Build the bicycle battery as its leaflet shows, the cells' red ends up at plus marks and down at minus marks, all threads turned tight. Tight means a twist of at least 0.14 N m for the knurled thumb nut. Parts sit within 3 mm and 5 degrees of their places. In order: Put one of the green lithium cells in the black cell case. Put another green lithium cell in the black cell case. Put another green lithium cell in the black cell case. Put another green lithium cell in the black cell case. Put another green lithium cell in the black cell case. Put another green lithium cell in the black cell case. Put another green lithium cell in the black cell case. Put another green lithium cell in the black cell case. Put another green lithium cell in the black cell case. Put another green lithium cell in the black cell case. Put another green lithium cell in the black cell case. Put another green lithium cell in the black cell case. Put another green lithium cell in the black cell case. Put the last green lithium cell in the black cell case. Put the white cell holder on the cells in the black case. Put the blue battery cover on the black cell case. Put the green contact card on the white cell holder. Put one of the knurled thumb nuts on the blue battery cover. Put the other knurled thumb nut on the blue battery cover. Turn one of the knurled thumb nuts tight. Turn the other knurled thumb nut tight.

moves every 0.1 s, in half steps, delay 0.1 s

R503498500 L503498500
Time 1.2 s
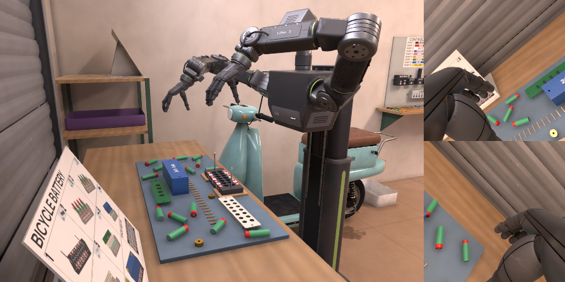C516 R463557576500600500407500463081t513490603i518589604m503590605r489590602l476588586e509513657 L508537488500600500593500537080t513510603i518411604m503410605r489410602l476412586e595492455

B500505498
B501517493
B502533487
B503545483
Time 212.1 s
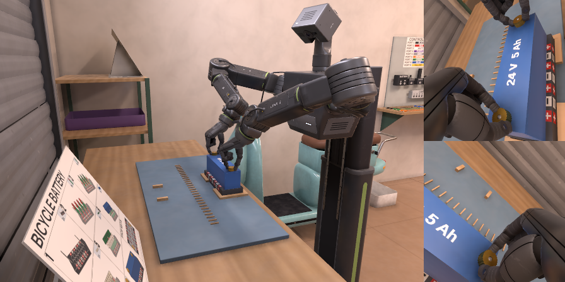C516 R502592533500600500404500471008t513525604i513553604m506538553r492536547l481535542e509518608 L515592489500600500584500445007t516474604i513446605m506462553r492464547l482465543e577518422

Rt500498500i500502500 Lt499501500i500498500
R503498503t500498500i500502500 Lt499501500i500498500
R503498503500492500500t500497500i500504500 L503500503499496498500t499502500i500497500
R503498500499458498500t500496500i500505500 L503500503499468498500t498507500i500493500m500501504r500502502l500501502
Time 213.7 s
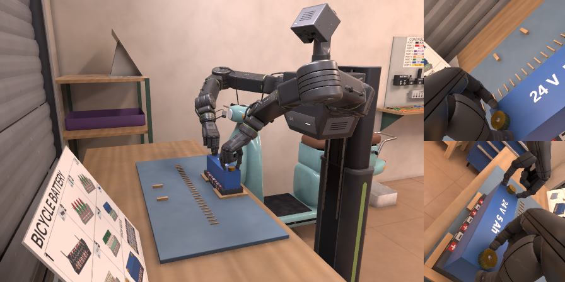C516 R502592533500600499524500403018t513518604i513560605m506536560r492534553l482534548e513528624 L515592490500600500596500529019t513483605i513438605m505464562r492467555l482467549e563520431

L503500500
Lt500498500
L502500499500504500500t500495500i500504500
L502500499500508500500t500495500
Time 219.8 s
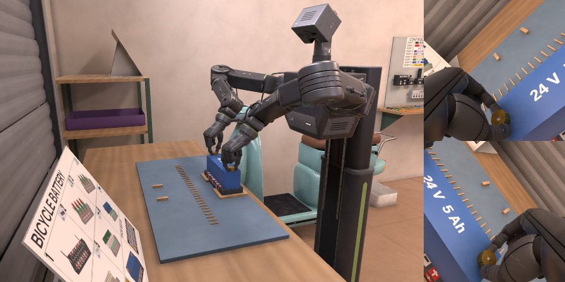C516 R502592533500600500418500443006t511526604i515553605m505537553r491536547l482535542e511525618 L515592490500600500596500529007t513475604i513446605m505462553r491464547l482465543e563520431

R500498500500510500500
R500498500500512500500
R502498499501512502500
R502498499501516502500
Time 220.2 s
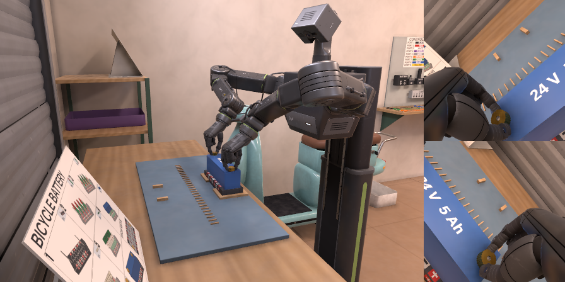C516 R502592533500600500415500448007t511526604i515553605m505537553r491536547l482535542e511525617 L515592490500600500596500529007t513475604i513446605m505462553r491464547l482465543e563520431

R502500499500522500500t513531485i504473487e492494478
R500500500500498500500
hold
Ri505474488 L501510502
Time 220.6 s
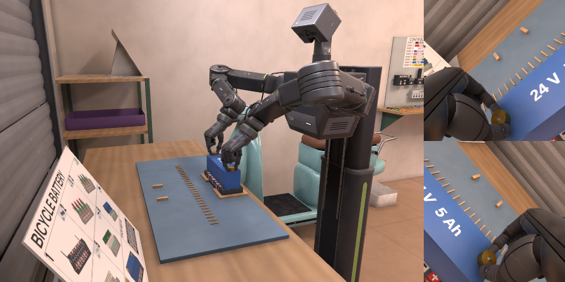C516 R502592533499600500414500450007t514526604i513553605m505537553r491536547l482535542e510525617 L515592490500600500596500529007t513475604i513447605m505462553r491464547l482465543e563520431

hold
hold
R505494490t506522491i503482493
R507488489t502507498i501494498
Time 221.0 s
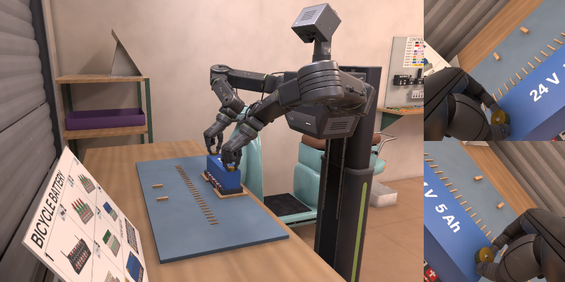C516 R501592534499600500414500449006t516527604i513553605m505537553r491536547l482535542e511525617 L515592490500600500596500529007t512475604i513446605m505462553r491464547l482465543e563520431

R507484486t500499500i500501500 L502508499
R507480486499498498500t501499500i500501500
R508484491499500498500t502500500i500501500
Rt501497500i500503500m500500501r500500501l500500501
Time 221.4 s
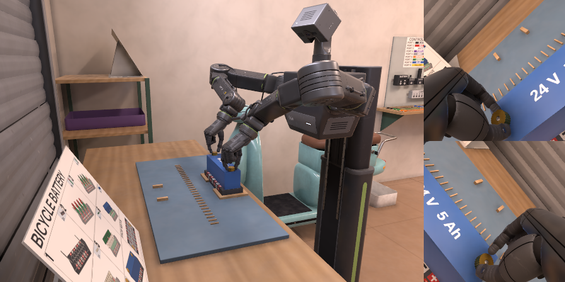C516 R502589532500600500414500449009t516525605i513554605m505537553r491536547l482535542e510523616 L515592490500600500596500529007t513475604i513447605m505462553r491464547l482465543e563520431

Rt499492500i500507500m500500502r500500503l500499503
R500500500500494500500t498493500i500505500m500499506r500499503l501498503
R500500500500464500500t498496500m500500505r500499505l501499504
R500500500500430500500t498499500i500501500m500500505r500499504l500500503
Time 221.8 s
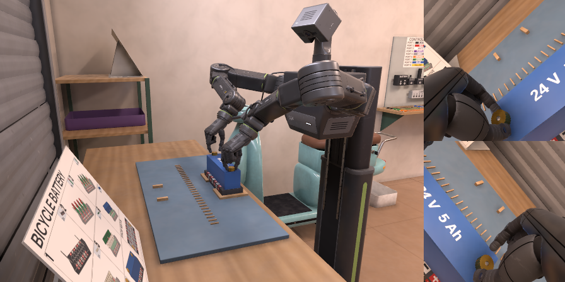C516 R503589532500600500417500444019t514518605i513560605m505537558r491535551l482533546e511523617 L515592490500600500596500529007t513475604i513447605m505462553r491464547l482465543e563520431

R501500502500404500500m500500504r500499504l500500503
R501500502500396500500 L501508502
R500500500499394498500
R497498500497394500500r500500501l500500501
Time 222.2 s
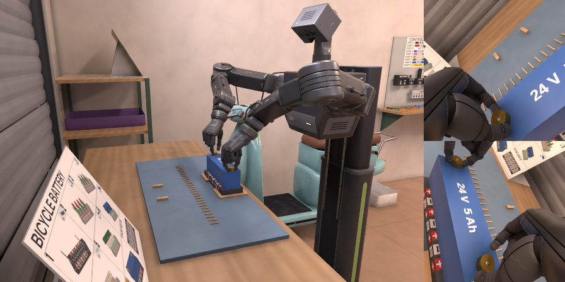C516 R503590532500600502463502407019t513517605i513561605m505536562r492534555l482533549e515522624 L515592490500600500596500529007t513475604i513447605m505462553r491464547l482465543e563520431

R496496498497396500500
R497496497496400501500
R500502497496428498500
R502508499
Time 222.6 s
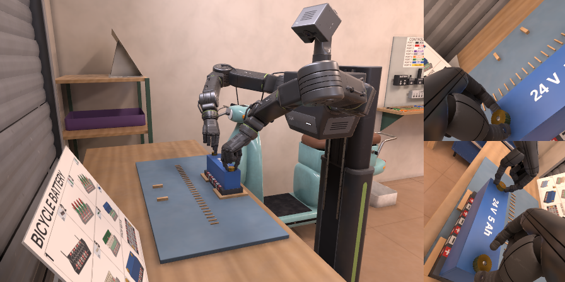C516 R502589532500600500520500402019t513517605i513561605m505536562r492534555l482533550e513526623 L515592490500600500596500529007t513475604i513447605m505462553r491464547l482465543e563520431

R502514499
R503514500
hold
hold
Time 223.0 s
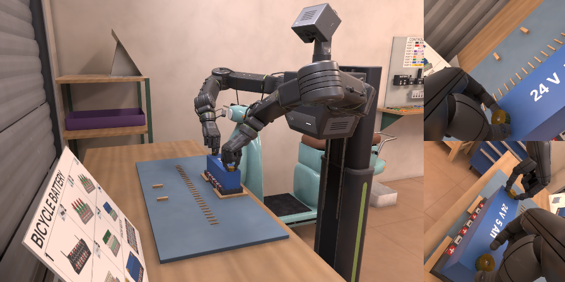C516 R502592532500600500525500403019t513517605i513561605m505536562r492534555l482533550e513528623 L515592490500600500596500529007t513475604i513447605m505462553r491464547l482465543e563520431

R500502500
hold
hold
hold
hold
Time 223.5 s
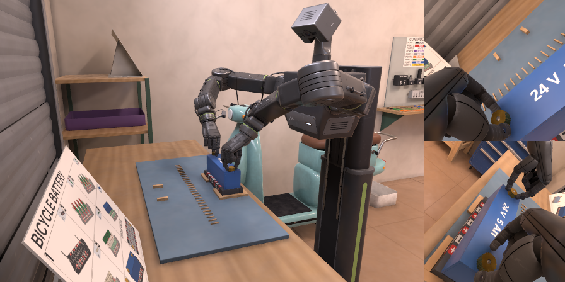C516 R502592532500600500525500403019t513517605i513561605m505536562r492534555l482533550e513528623 L515592490500600500596500529007t513475604i513447605m505462553r491464547l482465543e563520431

hold
R500500500
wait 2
Rt500506500i500495500
R500500506501504502500
R498500507501508502500t500506500i500495500
R500500506501508502500t499500500i500495500
R501500502500508500500i500495500
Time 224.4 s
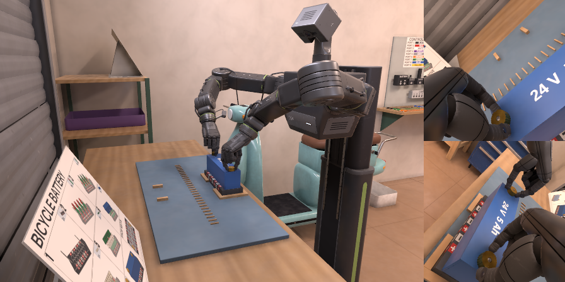C516 R502592533500600500522500402011t513523605i513556605m505536562r492534555l482533550e513528624 L515592490500600500596500529007t513475604i513447605m505462553r491464547l482465543e563520431

R501500502500508500500i500494500
R500500500500508500500t501508498i501493498e502490499
R500500500500510500500t502521494i503483493m500500498r500500498l501500499
R500500500500510500500t503529488i505473487m500500497l501500498
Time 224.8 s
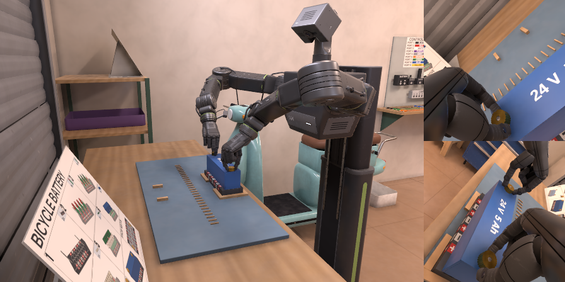C516 R502592533500600500517500401008t513524604i513553606m505537562r492534555l482533550e513526624 L515592490500600500596500529007t513475604i513447605m505462553r491464547l482465543e563520431

R501498502500508500500t503529487i505472486r500500497
R501498502500508500500t503529487i505472486m500500497l500500498
R501498502500508500500r500500498l500500498
R500500500500512500500m500500497r500500498
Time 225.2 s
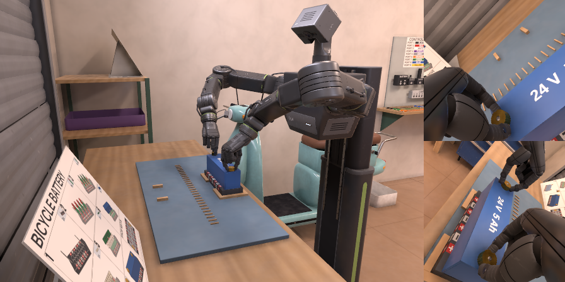C516 R502592533500600500512500401006t513526604i514553605m505537558r492534552l482533547e514525624 L515592490500600500596500529007t513475604i513447605m505462553r491464547l482465543e563520431

R500500500500518500500r500500498l500500498
R503498500500524500500
R503498500500528500500m500500498r500500498l500501498
R500498500500530500500
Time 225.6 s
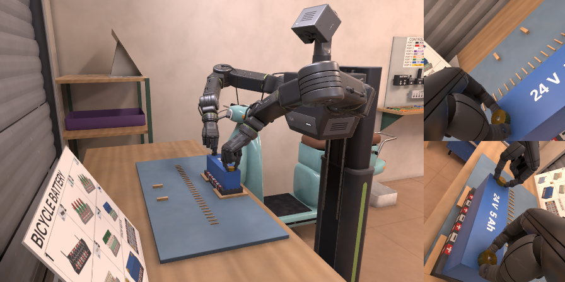C516 R502592533500600500500500400006t511526604i514553605m505537556r492533550l482533545e515523624 L515592490500600500596500529007t513475604i513447605m505462553r491464547l482465543e563520431

R500500500500528500500
R500498500500528500500t507528487m500501498r500501499l500501499e502482496
R500498500500528500500
R500498500500530500500
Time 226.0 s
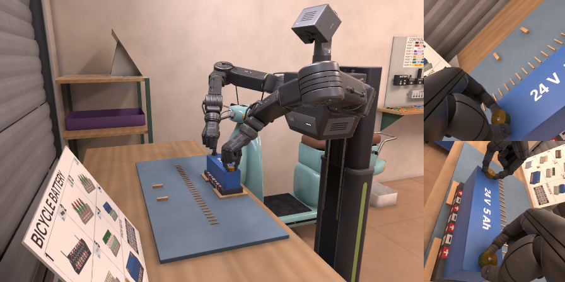C516 R502592533500600500483500401006t509527604i514553605m505537553r492534549l482535544e515521624 L515592490500600500596500529007t513475604i513447605m505462553r491464547l482465543e563520431

R500498500501530502500t510528487r500501499
R498498501501530502500
R498498501500528500500
R498498501500528500500t513528487r500501499
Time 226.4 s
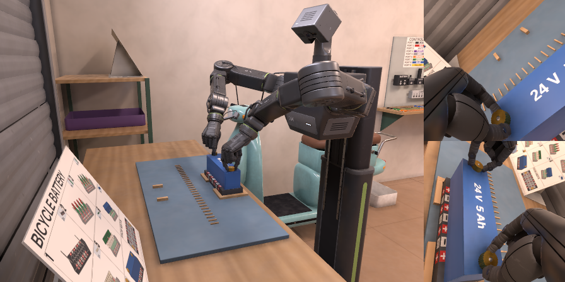C516 R502592533500600500466500406006t507527603i515552605m505538553r492535548l482535543e515521624 L515592490500600500596500529007t513475604i513447605m505462553r491464547l482465543e563520431

R498500501500530500500
R498500501500526500500
R498498501500520500500t515529486
R500500500500498500500
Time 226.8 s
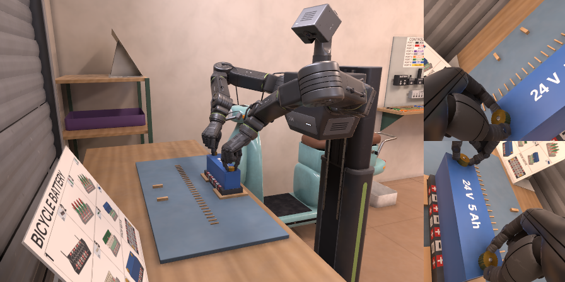C516 R502592533500600500452500412005t506527603i515551605m505538553r492536547l482535543e514523624 L515592490500600500596500529007t513475604i513447605m505462553r491464547l482465543e563520431

Rt517529486
hold
Rt518530485i503474487
hold
